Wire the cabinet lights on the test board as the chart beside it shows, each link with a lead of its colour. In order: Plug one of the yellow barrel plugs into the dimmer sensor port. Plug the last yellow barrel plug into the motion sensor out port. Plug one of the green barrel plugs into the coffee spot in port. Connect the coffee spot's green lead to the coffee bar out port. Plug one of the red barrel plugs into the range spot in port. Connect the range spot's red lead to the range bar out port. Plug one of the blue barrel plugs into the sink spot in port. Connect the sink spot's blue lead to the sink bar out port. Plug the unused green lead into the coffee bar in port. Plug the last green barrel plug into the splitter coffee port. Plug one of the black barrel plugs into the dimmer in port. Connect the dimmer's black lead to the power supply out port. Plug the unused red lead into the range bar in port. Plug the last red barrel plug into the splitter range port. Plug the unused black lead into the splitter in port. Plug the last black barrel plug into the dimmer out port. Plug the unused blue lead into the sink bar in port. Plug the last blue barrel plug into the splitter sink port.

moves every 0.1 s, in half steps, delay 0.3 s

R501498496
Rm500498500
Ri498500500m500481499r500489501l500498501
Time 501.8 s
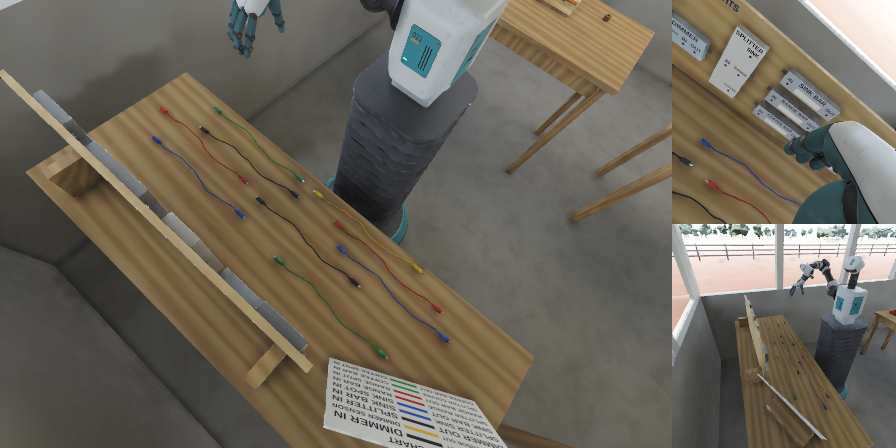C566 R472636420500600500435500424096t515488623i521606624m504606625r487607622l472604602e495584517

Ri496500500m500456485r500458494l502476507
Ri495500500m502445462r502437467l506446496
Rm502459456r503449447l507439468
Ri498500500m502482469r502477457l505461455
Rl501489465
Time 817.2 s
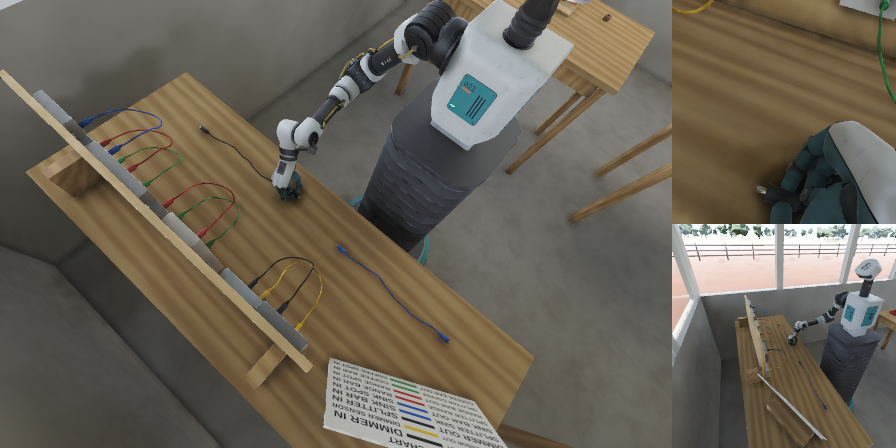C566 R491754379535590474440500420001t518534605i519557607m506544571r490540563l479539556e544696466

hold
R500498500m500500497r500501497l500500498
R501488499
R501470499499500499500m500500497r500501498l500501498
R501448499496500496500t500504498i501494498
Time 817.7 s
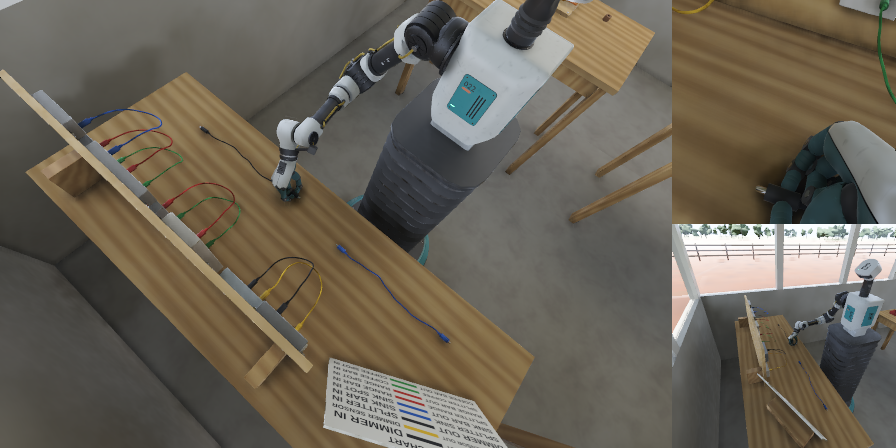C566 R491754379535590474440500420001t518534605i519557607m506544567r490541559l479540553e543696467

R499430499496500493500t500502499i501496499m500501498r500501499l500501499
R497418494496502493500r500501499l500501500
R493410487494506492500m500501500
R490408479494510492500
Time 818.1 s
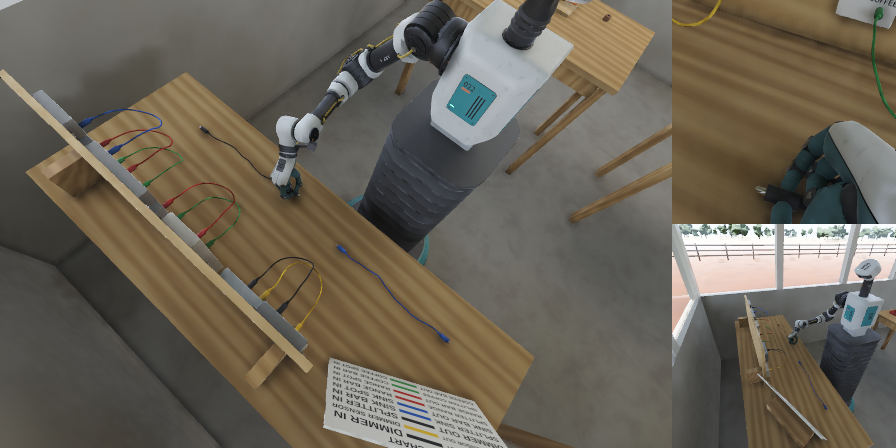C566 R491746379537589472440500420001t518534606i518558608m506544564r490542557l478541551e539691472

R485406469494514492500
R481408462493518490500
R478406460491520492500
R478404460491522492500
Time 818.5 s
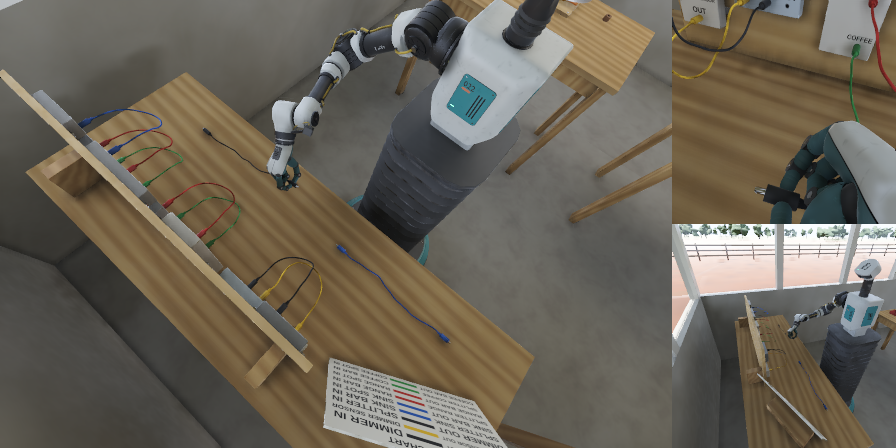C566 R489727376540585467436500423002t518534606i519558608m506545563r490543556l478542551e528680478

R478406462491522492500
R479404464488522492500
R479402467488524492500
R482402469488524492500
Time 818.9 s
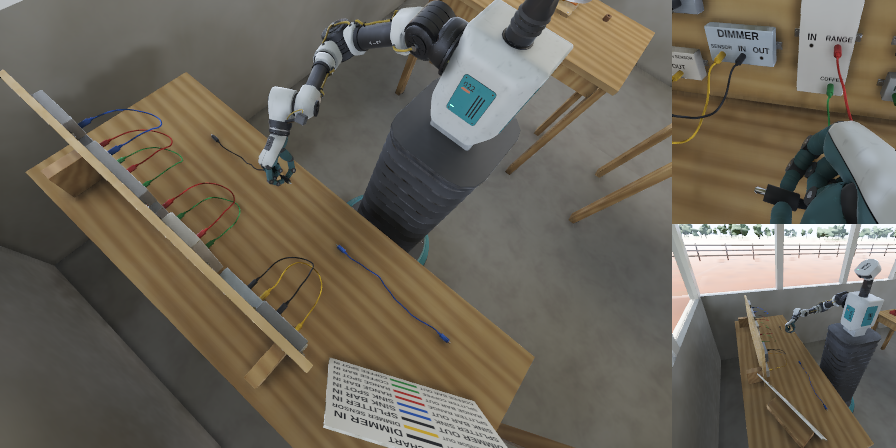C566 R484707367540580455425500434002t518534606i519558608m506545563r490543556l478542551e521674476

R484402471487524493500
R482400472487524493500
R484400474486524495500
R485400475486526495500
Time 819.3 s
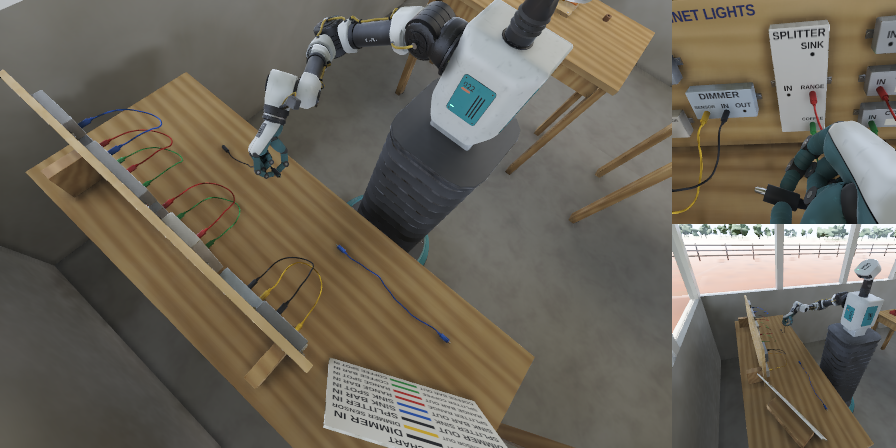C566 R479685360535574442415500448002t518534606i519558608m506545563r490543556l478542551e515670472

R488400478484526493500
R488398480483524495500
R490402482483524495500
R491412483484522496500
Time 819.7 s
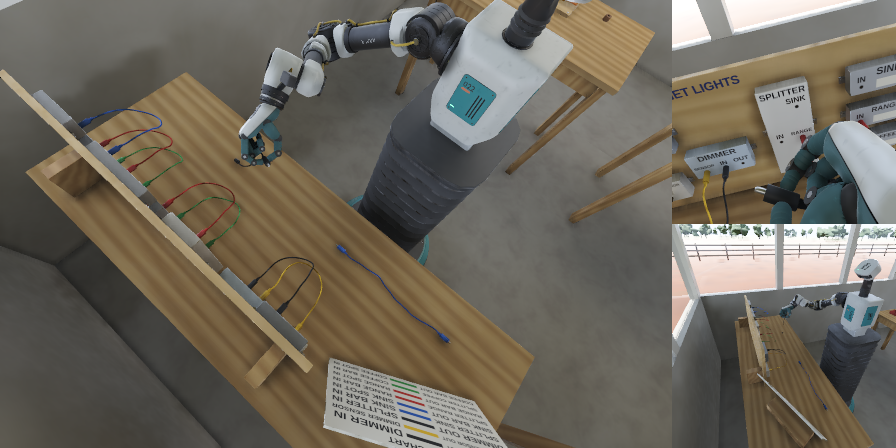C566 R474664355526565429406500465002t518534606i519558608m506545563r490543556l478542551e511673463

R494432486489516497500t501502499i501494497
R497454492493512499500i501495497
R500474494496506499500
hold
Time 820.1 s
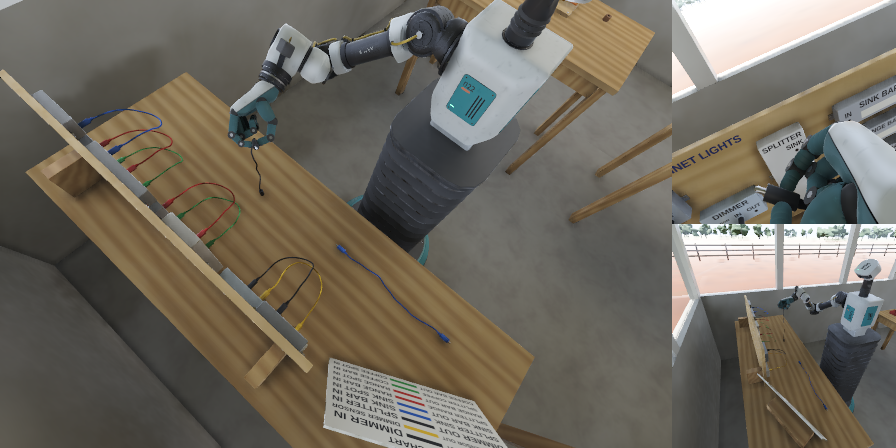C566 R471644351516555418402500481002t518534606i519558608m506545563r490543556l478542551e508678446

hold
hold
hold
hold
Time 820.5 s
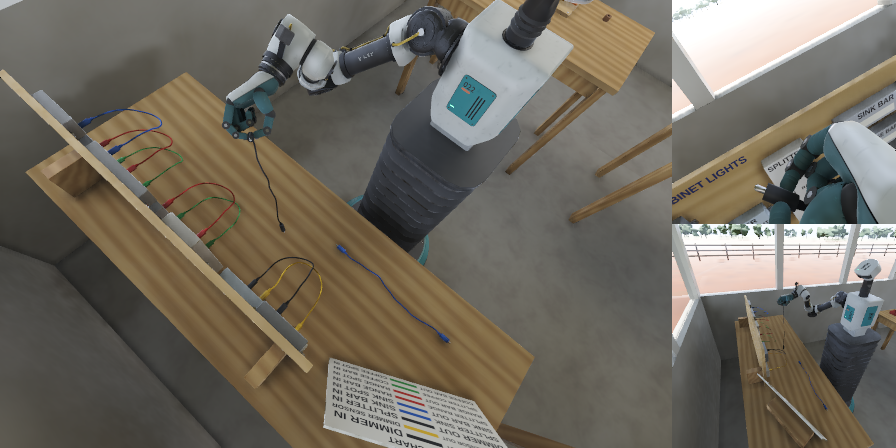C566 R471640351513553416401501485003t519534606i519558608m506545563r490543556l478542551e507679442

R504498496
hold
R503496497
hold
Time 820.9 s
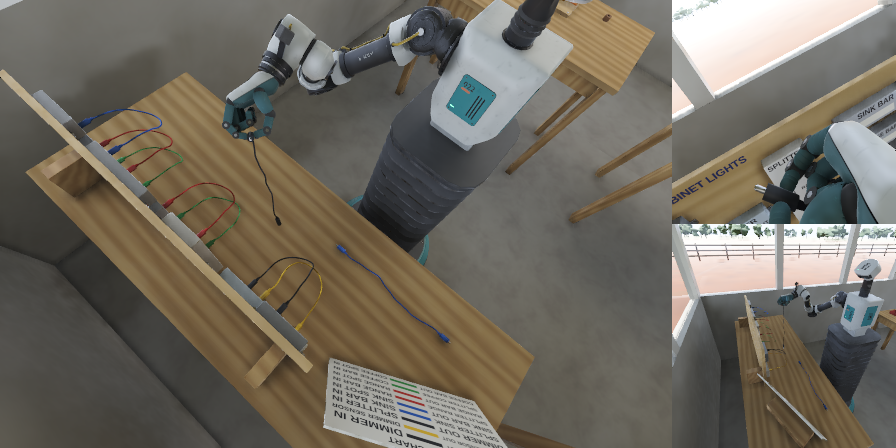C566 R471640351513553416401500485003t519534606i519558608m506545563r490543556l478542551e507679441

R503496497
hold
B501502500
B504511500
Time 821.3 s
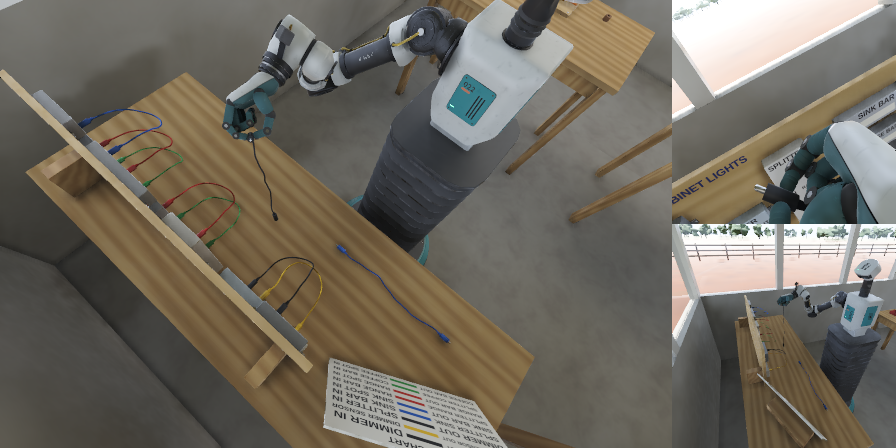C566 R471640350513553416401500485003t519534606i519558608m506545563r490543556l478542551e508679441

B509525500
B513539500
R511496480501502501500 B516546500
B516546500
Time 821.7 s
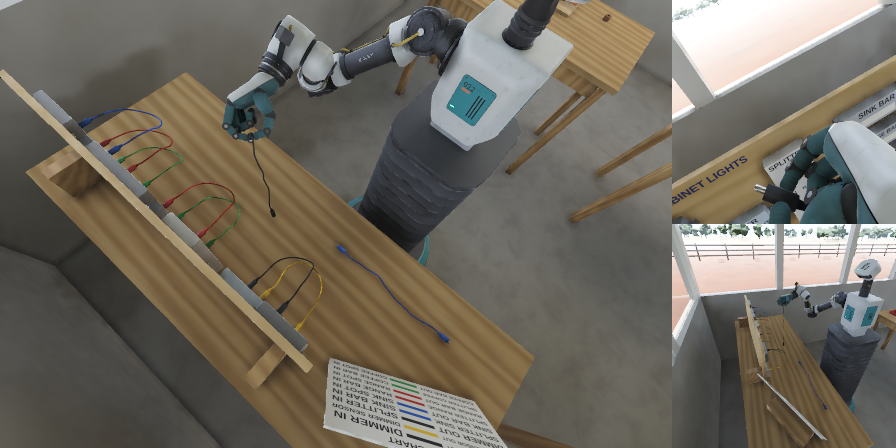C566 R471640349513553416401501485003t519534606i519558608m506545563r490543556l478542551e510680435

B514538500
B509524500
B503508500
hold
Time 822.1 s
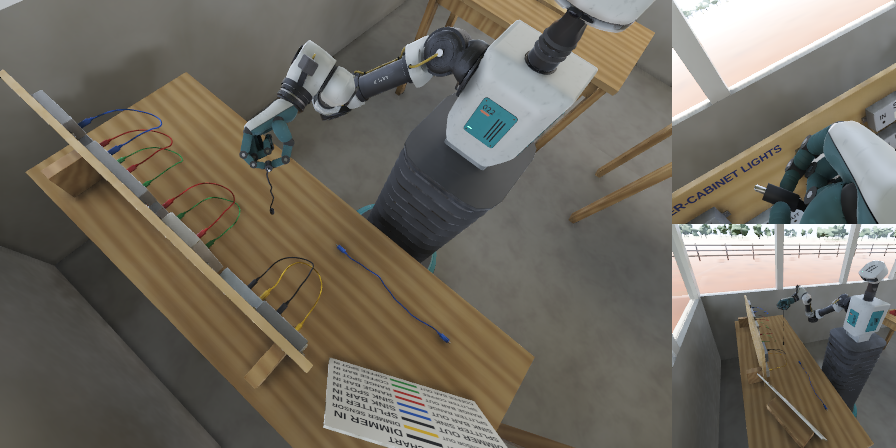C566 R484639328512553416401500486003t519534606i519558608m506545563r490543556l478542551e520680417

hold
hold
hold
hold
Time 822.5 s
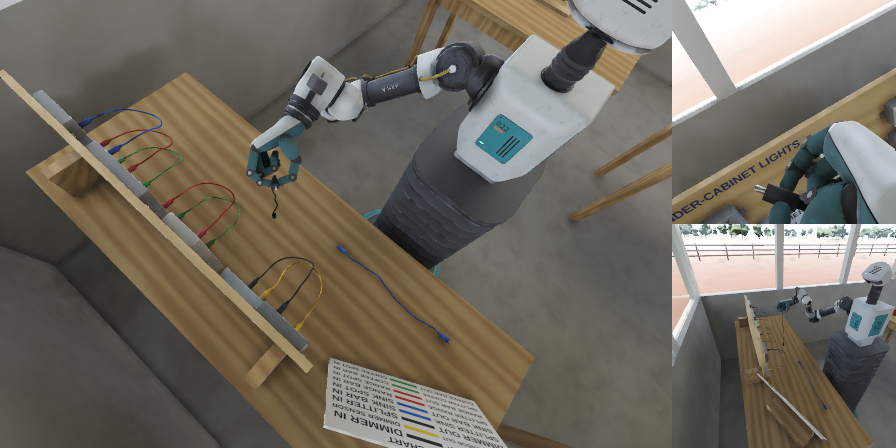C566 R484640327512553416401500486003t519534606i519558608m506545563r490543556l478542551e521679418

hold
hold
hold
hold
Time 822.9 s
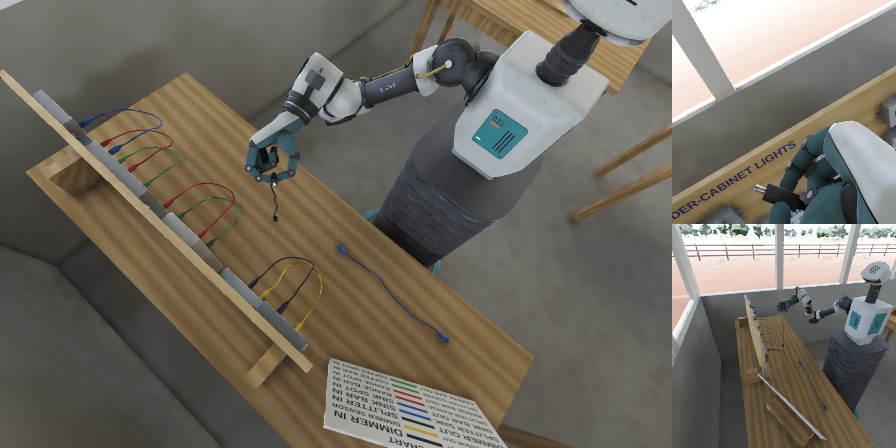C566 R485640326512553416401500486003t519534606i519558608m506545563r490543556l478542551e521680415

hold
R507502496
R506512494501502501500
R503530497504504501500
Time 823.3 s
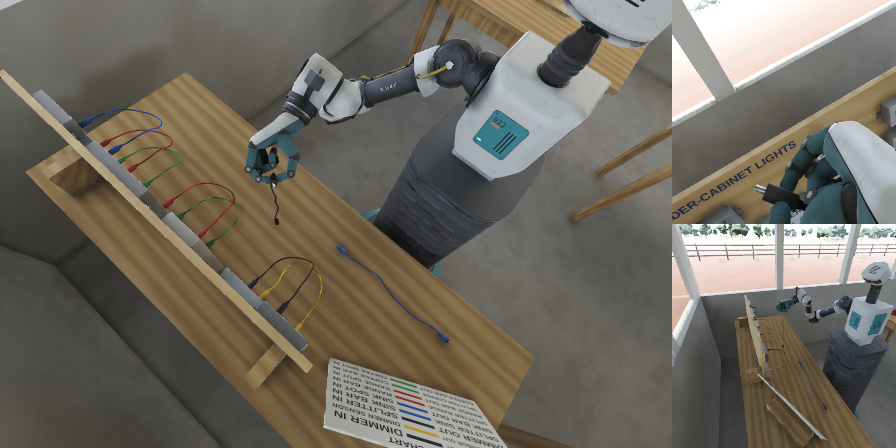C566 R484640326512553416401500486003t519534606i519558608m506545563r490543556l478542551e521680416

R503544500506506500500
R501556501506508500500
R501564501507510501500
R496568499509512503500
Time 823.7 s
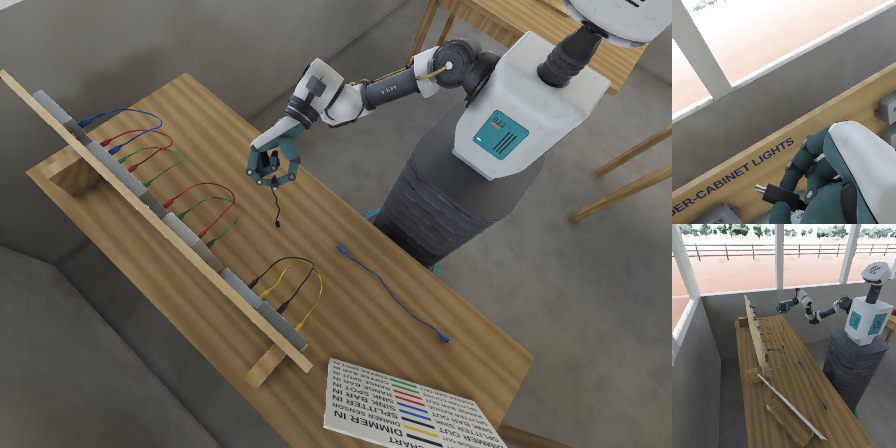C566 R484645326510555417401500488003t519534606i519558608m506545563r490543556l478542551e525684415

R489564497511516503500
R477562498514520502500
R470560496517524502500t500503499i500494497
R465558497520526502500t501504498i501493496
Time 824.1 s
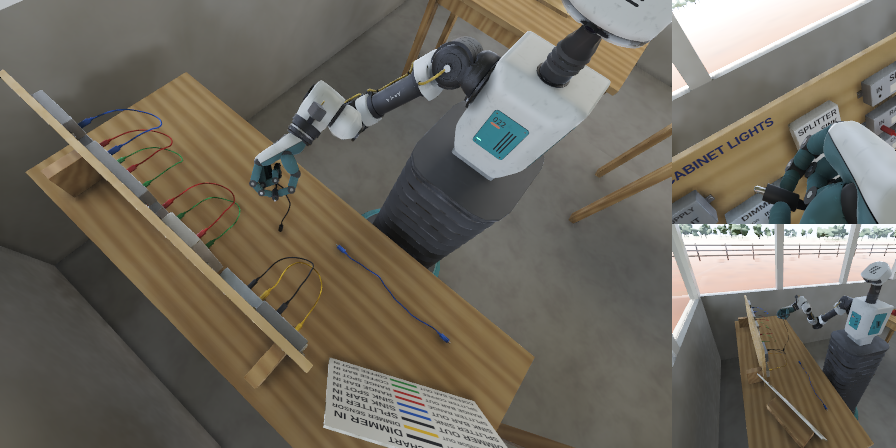C566 R483660327503559419400500496003t519534606i519558608m506545563r490543556l478542551e536695409

R463556498521528501500t501505498
R462558497521530501500t501506497i502492495m500500499
R462558497520530500500t500507497
R462556497521530498500t500508496i501491495
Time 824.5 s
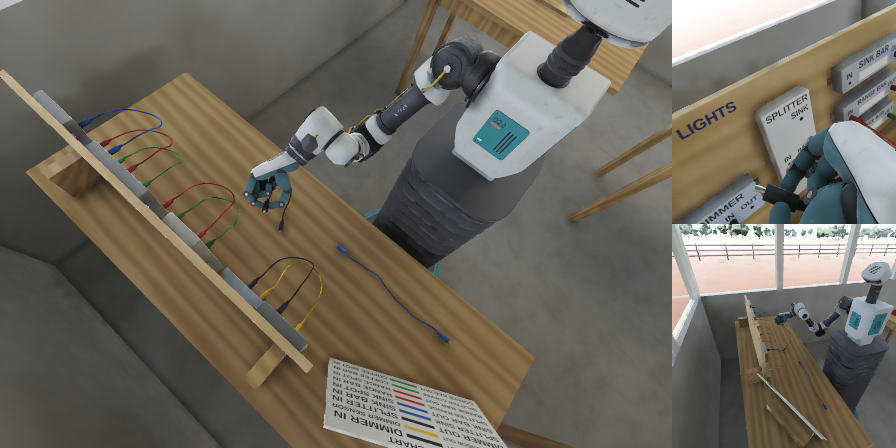C566 R475674327489569429401498513002t519533606i519557608m506545563r490543556l478542551e547700394

R462556497520530497500t500509496i501490495
R462558497520530497500
R460556495520530497500
R460556495520530494500
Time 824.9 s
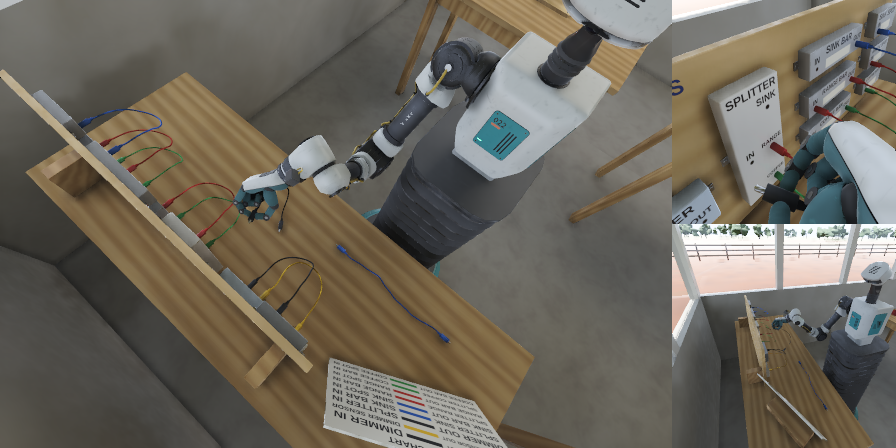C566 R466687327476579444406496534002t519534606i519557607m506545563r490543556l478542551e551700383

R462556497518528492500t501508496i502491495
R463552498517526494500t501507497i502492496
R470542499513524495500t500506497i501493496
R480528500508516497500t500505498i500494497
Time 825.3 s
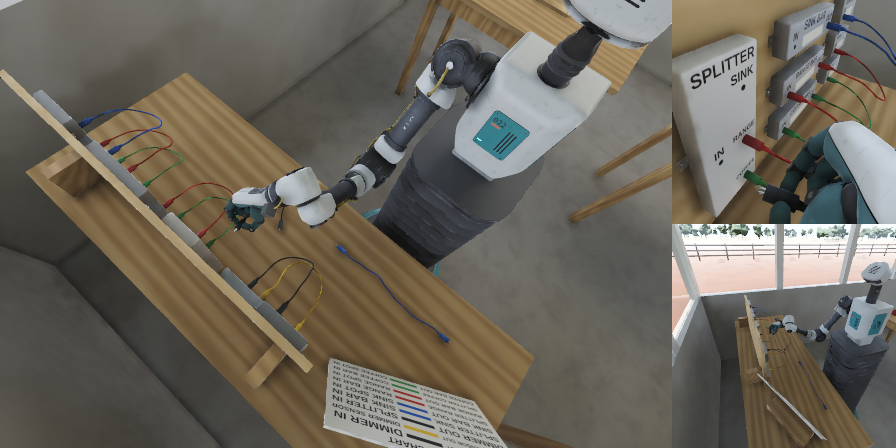C566 R456701327470588462415493553002t519534606i519557608m506545562r490543556l478542551e549696374

R489514500506510497500t500503499i500495497
R497504500m500500501
hold
Rt500504498
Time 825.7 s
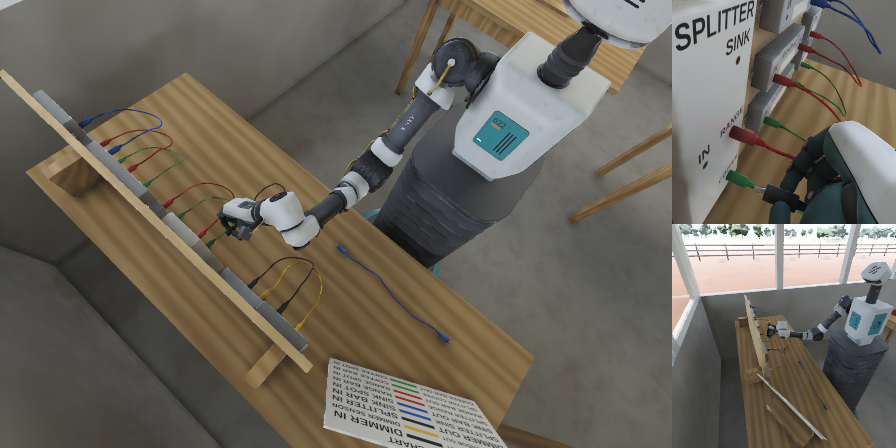C566 R450710327468591475424491564002t519534606i518557608m506545562r490543556l478542551e546691369

hold
hold
hold
hold
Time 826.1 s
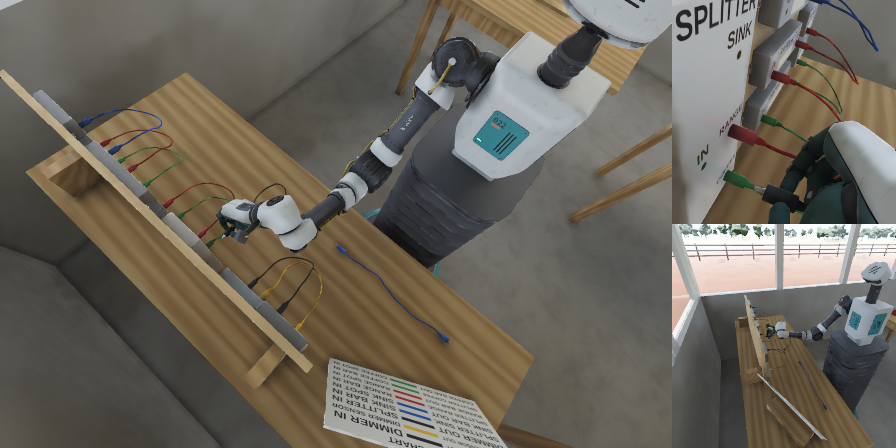C566 R449711327468592476425491565003t519533607i518557608m506545563r490543556l478542551e546691369

R503496503
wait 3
R498494496t500505498
R496494490
R488494483
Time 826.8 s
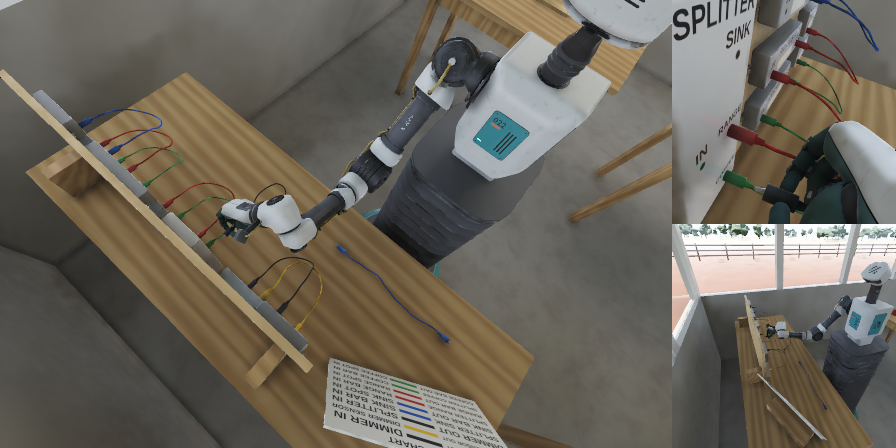C566 R449711327469592476424491565003t519533607i518557608m506545563r490543556l478542551e546691369

R484496476m500500499
R480496472
R480494472
R484494476
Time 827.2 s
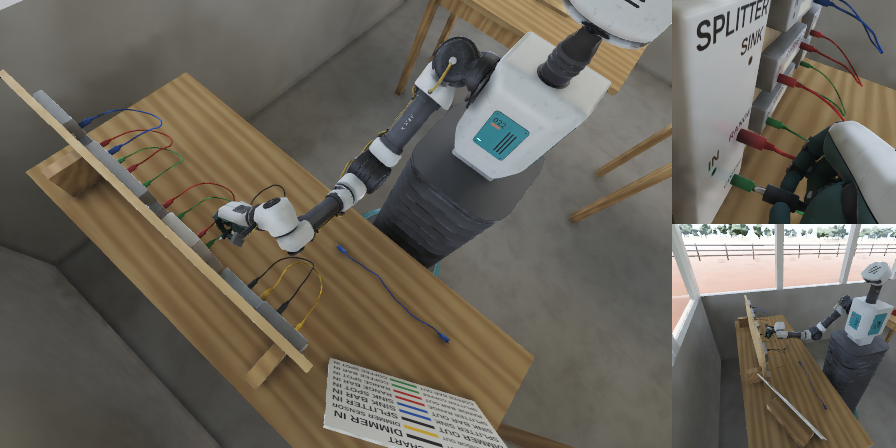C566 R446710324469592476425491565003t519533607i518557608m506545563r490543556l478542551e543688366

R488494480499502501500
R493496487
R496496490499502501500
R498496493
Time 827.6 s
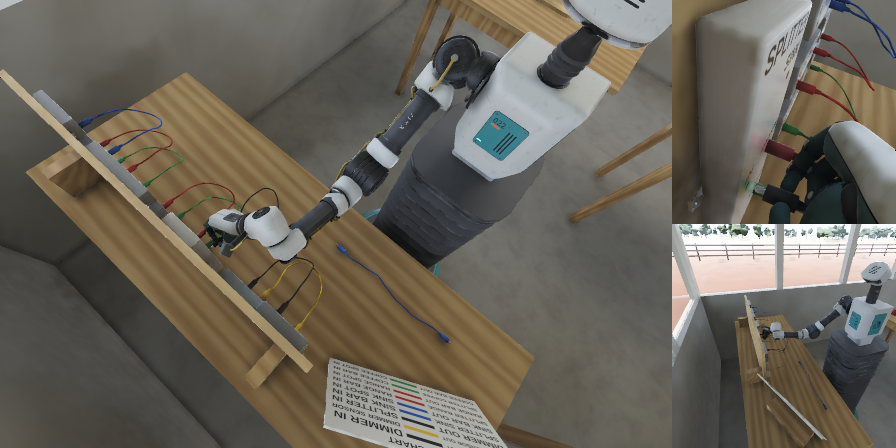C566 R442710318468592476425491565003t519533607i518557608m507545562r490543556l478542551e540682362

Ri501494497
R500496497t501506497i501493496
Rt502508497i502492496
Rt502509496i502491495
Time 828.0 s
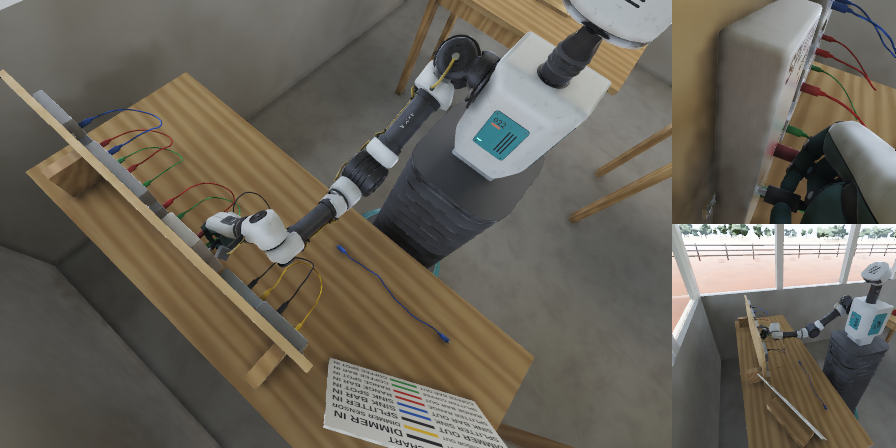C566 R441710317468591476426491566002t518533607i518557608m507545562r490543556l478542551e539681360

Rt502510496i502490495
Rt502510495i502489494
hold
R501496496500502500500t503517491i503483489m500500501
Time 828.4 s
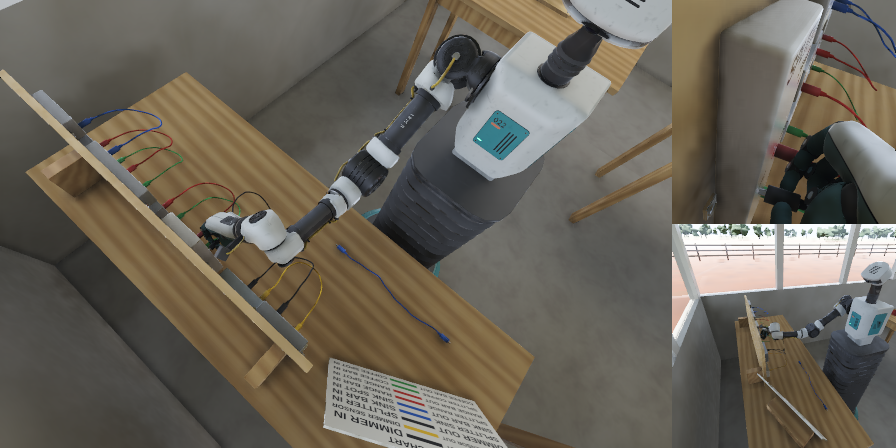C566 R441710317468591476426491566002t518534606i519557608m507545562r490543556l478542551e539680360

R501496490500504500500t503522486i501478483
R500494486500508500500t504523486
R495494485499510501500t505524485i505478483
R492496482499510501500m500500499
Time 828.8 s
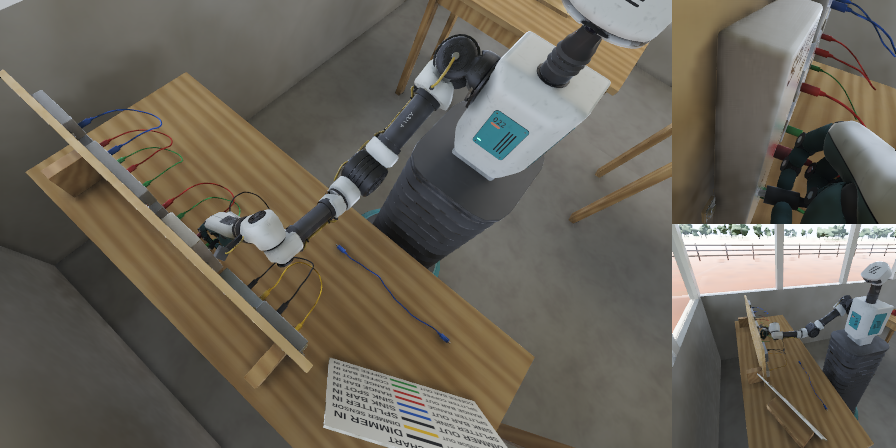C566 R441710317467592476427491567001t517534606i519557608m506545563r490543556l478542551e539679360

R491496480499510501500
R493496485
R494496486499502501500t505523485i505477484
hold
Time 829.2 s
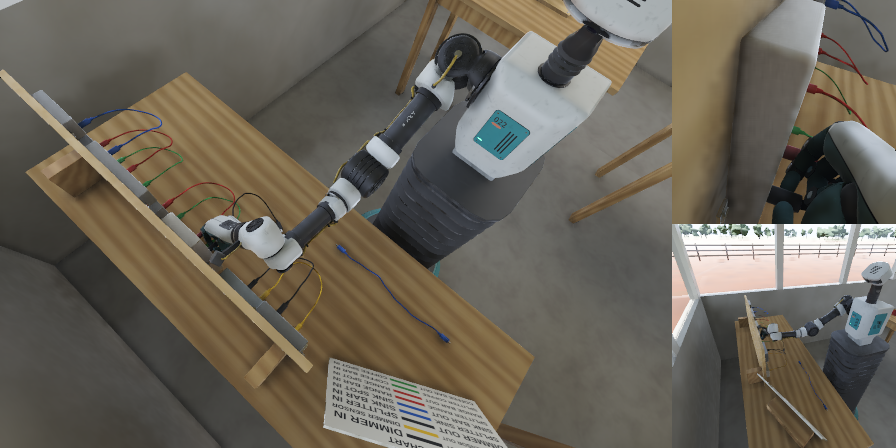C566 R440711315465591479432491573001t516535606i518557608m506545563r490543556l478542551e537674356

hold
hold
R497496492500494500500
R498496496501486499500
R500496500501484499500
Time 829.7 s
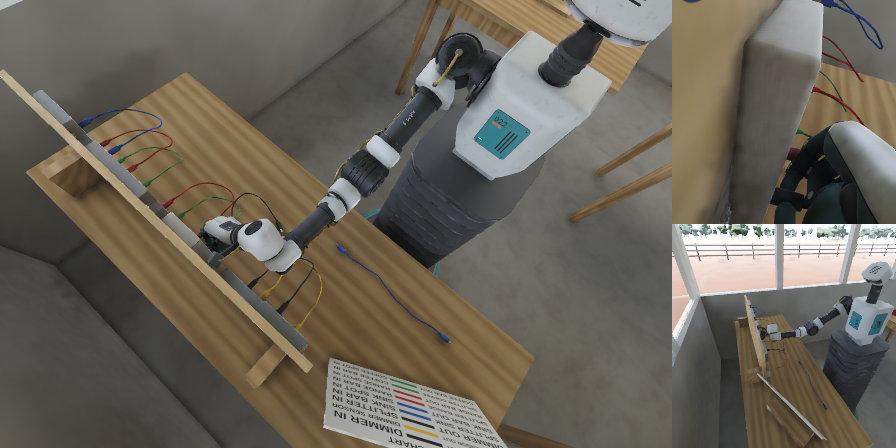C566 R440710315465591479433491574001t515535606i518557608m507545562r490543556l478542551e537674356

R503494503501486499500
R504494504501490499500
R504494504500492500500
hold
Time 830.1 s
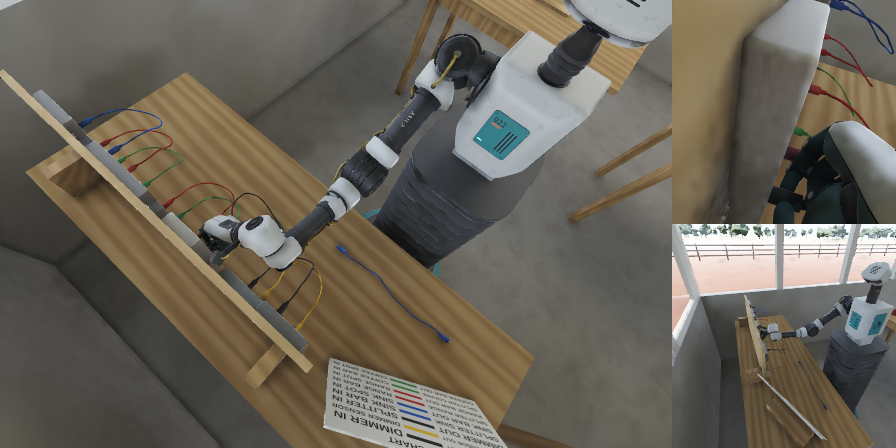C566 R440710316467591476427492568001t517535606i519557608m507545562r490543556l478542551e538678359

hold
Rt502521486i504479485
Rt502523484i505478483
Rt502520488i504481487r499501499l500501499
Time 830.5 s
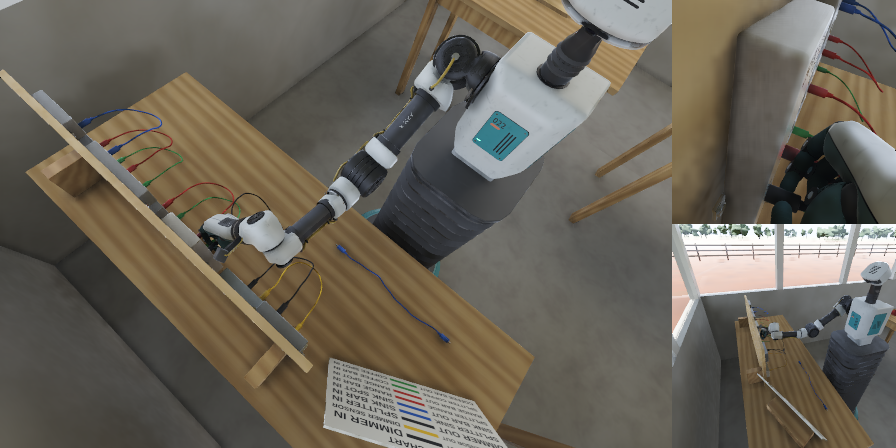C566 R440710316468591475424492565001t518535606i519557608m507545562r490543556l478542551e539680360

R501494499t502520487i504480486
Rt501511494i502489494l501500500
R501496499t501500500i500499500r501499501l500499501
Rt500498500i500502500
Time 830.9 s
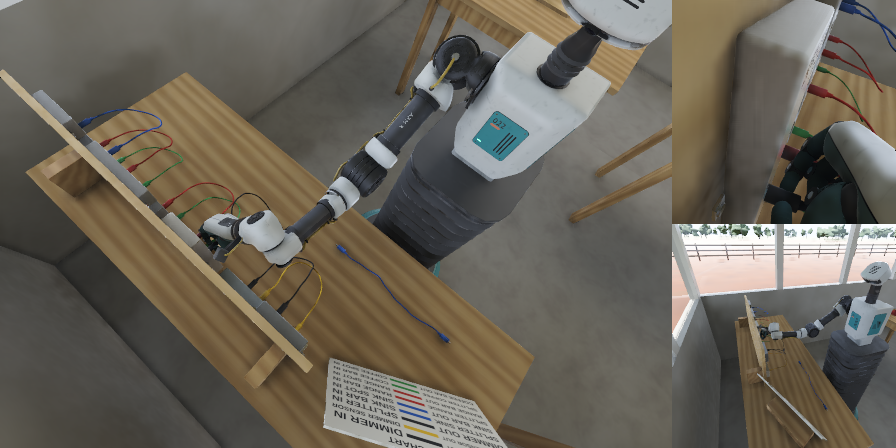C566 R440710316468592475424492565001t518535606i519556608m507545562r490543556l478542551e539680360

Rt500496500i500504500
Rt500492501i500510499m500499503r500499502l500500501
Rt500491501i499510499m500498507r500500504l500500503
Rt500497499i499506499m500499509r500499503l501498505
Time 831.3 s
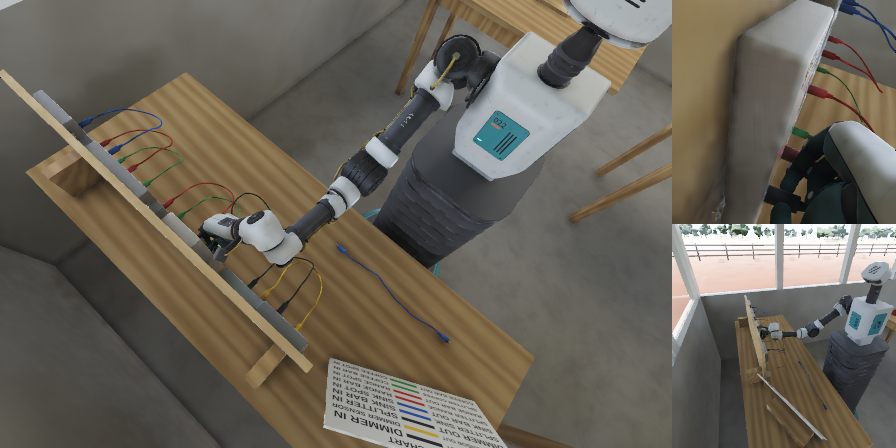C566 R440710316468591475424492565004t517533607i518559609m507545562r490542556l478542551e538679360

Rt500501499i499501500r500499506l501499503
R504492501m500500505l501498504
R506488503r499499505
R510480507t500501500i500499500m500500502l501499503
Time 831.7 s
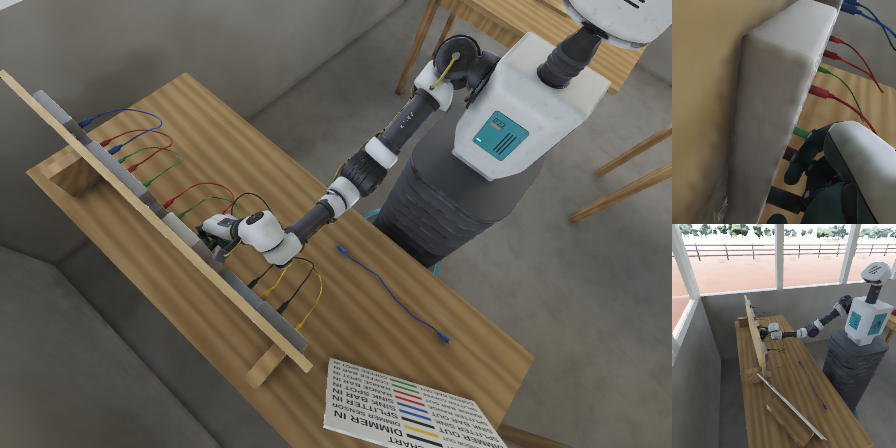C566 R440710316468591475424492565015t517525607i518567607m507543570r491541560l478540555e538679360

R517472514500498500500
R526472525497492500500r500500501
R536484540493484502500l500500501
R542496551492478503500
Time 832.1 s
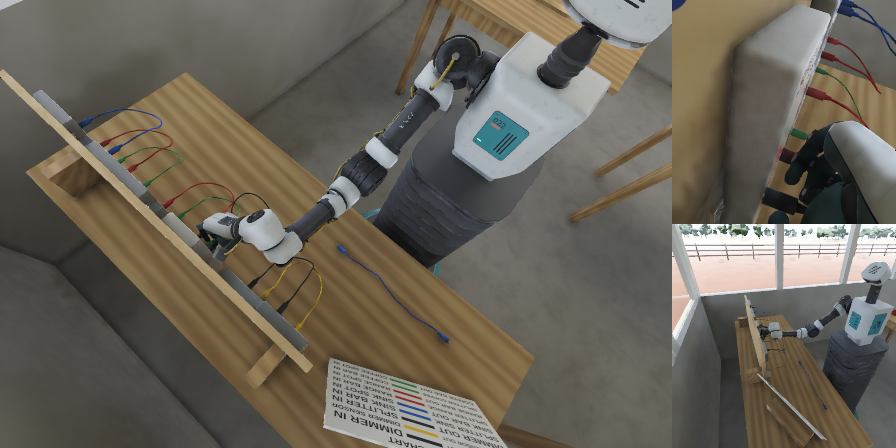C566 R441708317469591475424492565013t518527607i517567608m507543574r490540566l479539559e539681361

R544506556490474502500
R538510547492476500500
R529508533494482500500
R517502517497490500500
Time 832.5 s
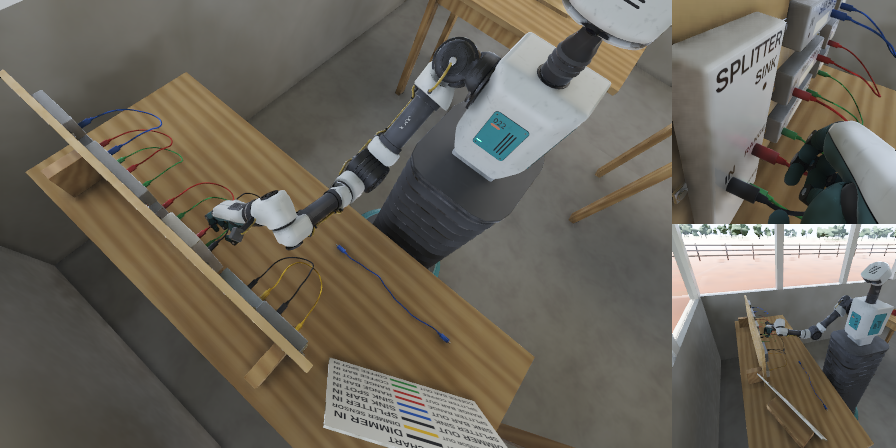C566 R448706325471590466416494555012t517528607i517566608m507543574r490540566l479539560e545694375

R509498505
hold
R503498500500500500500
hold
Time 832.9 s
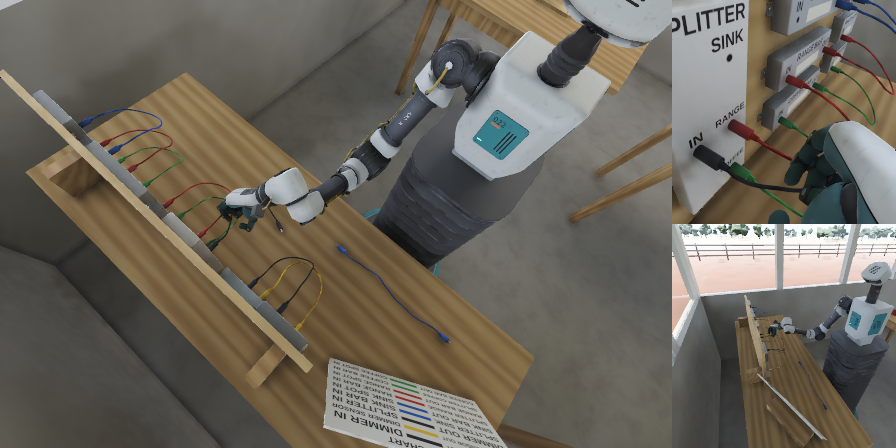C566 R454708331475588460411496545012t517528607i517566608m507543574r490540566l479539560e548699384

R503498503500498500500
R506500506500494500500
R512508511500486500500
R517516517500478500500
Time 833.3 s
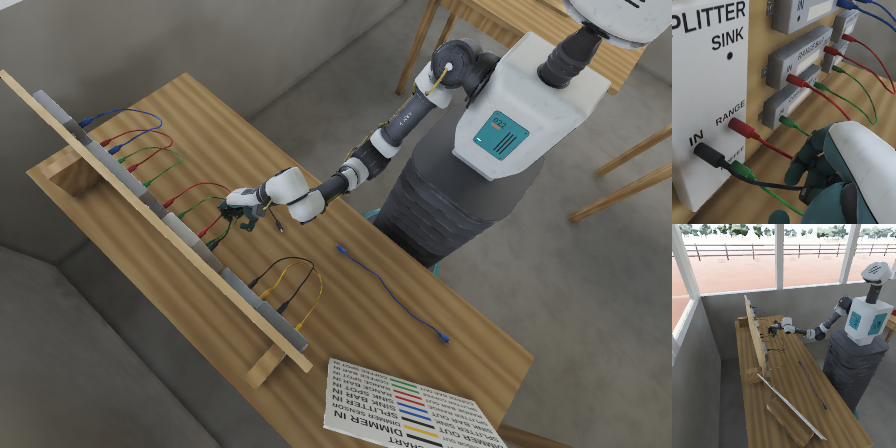C566 R454708331476588460411496545012t517528607i517566608m507543574r490540566l479539560e548699384

R525524523501472499500
R528526526501466499500
R529528528499464499500
R529530528499464499500
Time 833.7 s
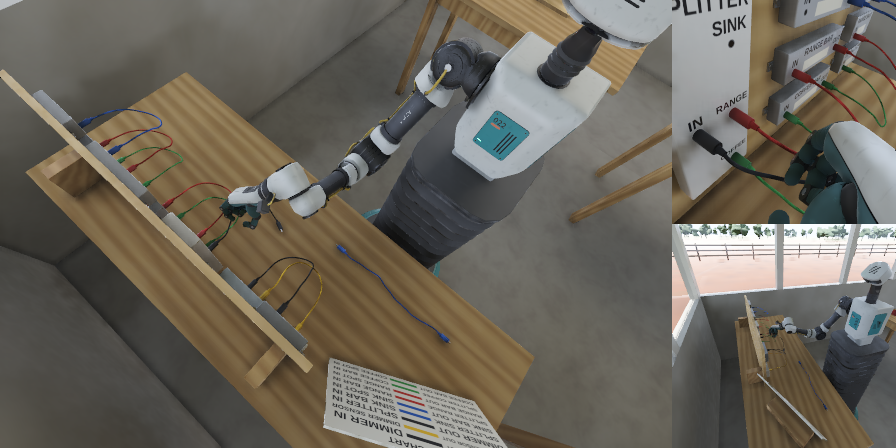C566 R456711334481588457406496533012t517528607i517566608m507543574r490540566l479539560e549701394

R529530528501462499500
R530530526501462499500
R530530526501462499500
R529532528501462499500
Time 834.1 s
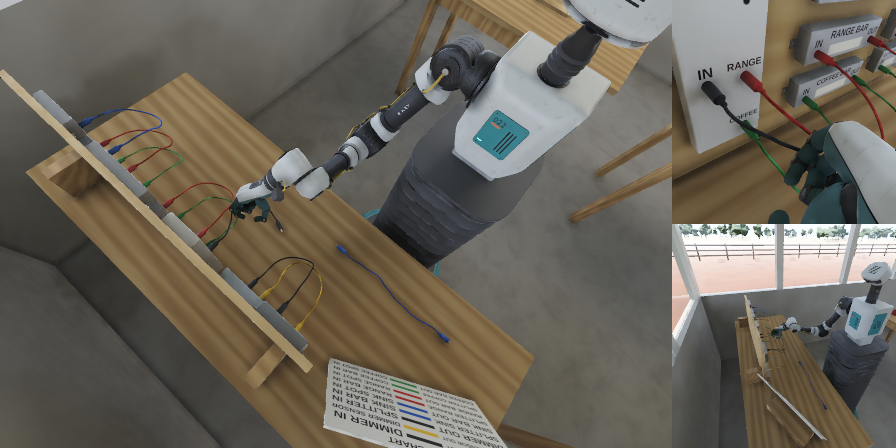C566 R463718340494589454400497507012t517528607i517566608m507543574r490540566l479539560e549702413

R529532528501462499500
R528530526501464499500
R528530526501462499500
R528532526501462499500
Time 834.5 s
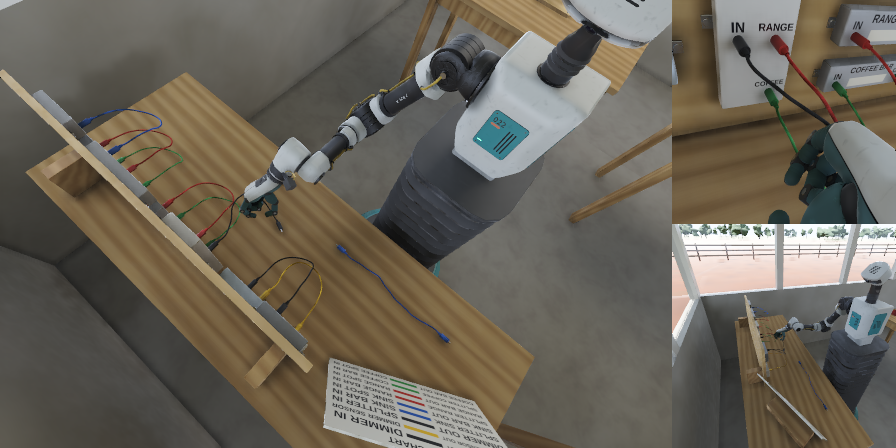C566 R469726346508589456402498478012t517528607i517566608m507543574r490540566l479539560e547698429

R529530525501464499500
R525526521501468499500
R519520515500476500500
R513512510500484500500
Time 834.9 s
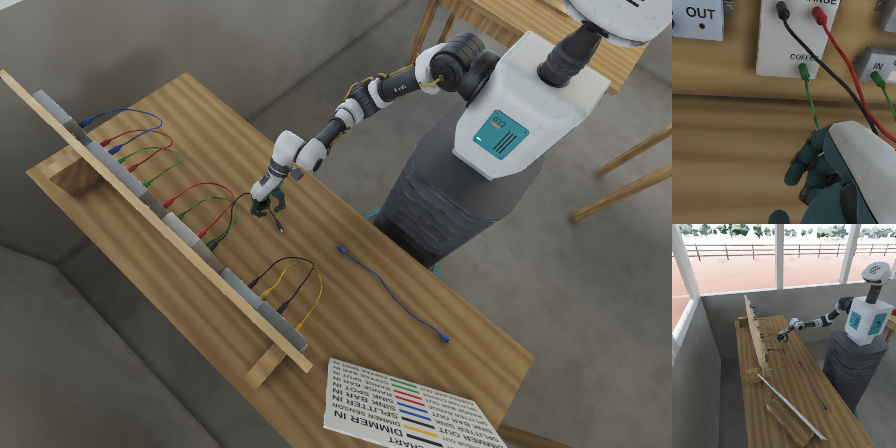C566 R475733352521590461413499452012t517528607i517566608m507543574r490540566l479539560e545691441

R509504505500492500500
hold
hold
hold
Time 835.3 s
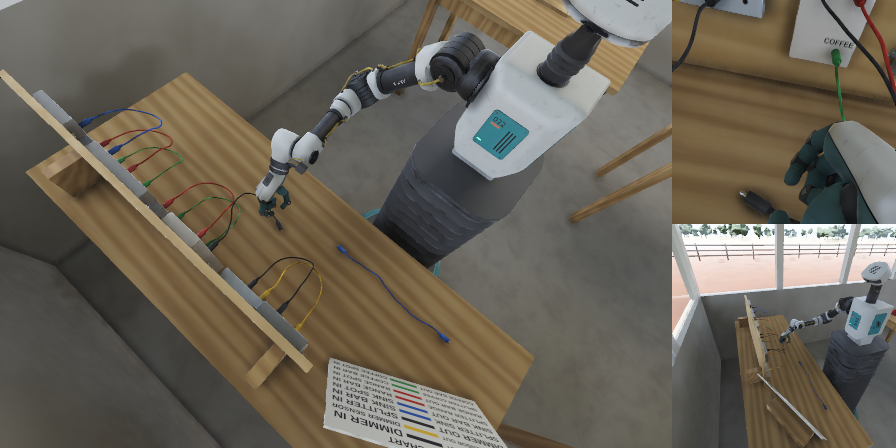C566 R479738356527590465421499438012t517528607i517566608m507543574r490540566l479539560e543688444

hold
R501498499
R500500497
hold
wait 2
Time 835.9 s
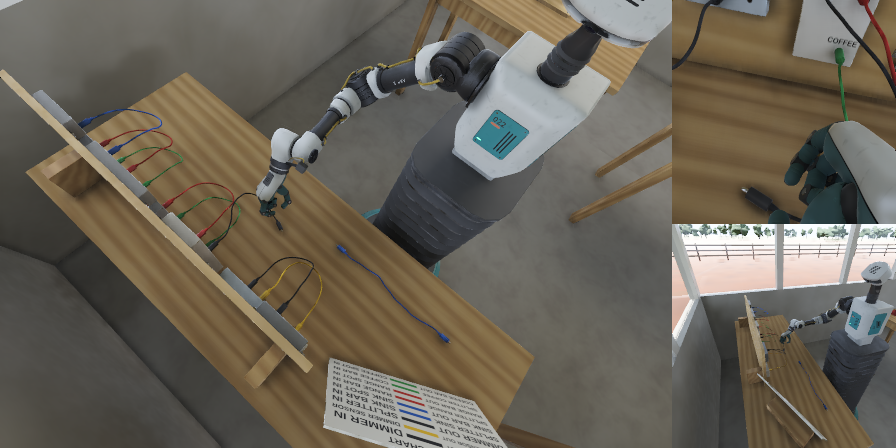C566 R479738356527590465422499438012t517528607i517566608m507543574r490540566l479539560e543688444

R503502494501502499500
R504508490501506499500
R502520483500514500500
R502530477500520500500
R505536474500520500500
